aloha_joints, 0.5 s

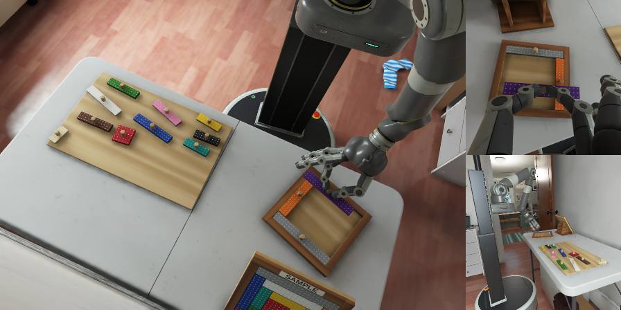R joints -10 56 28 134 83 -70 97, 456 129 111, 51 -30 -81, -45 -89 5, 10, tips 0 -18 176, 30 111 168, 0 15 178, -30 111 167. Torso joints 868. Camera 880 -147 1015, -43 -2 -90, -26 96 10
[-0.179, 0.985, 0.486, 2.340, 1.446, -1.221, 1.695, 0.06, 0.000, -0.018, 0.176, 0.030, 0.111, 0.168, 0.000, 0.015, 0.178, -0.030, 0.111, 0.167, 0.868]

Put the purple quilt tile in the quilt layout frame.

[-0.300, 1.089, 0.495, 2.218, 1.540, -1.260, 1.730, 0.00, 0.000, -0.016, 0.175, 0.030, 0.111, 0.168, 0.000, 0.011, 0.176, -0.030, 0.111, 0.167, 0.868]
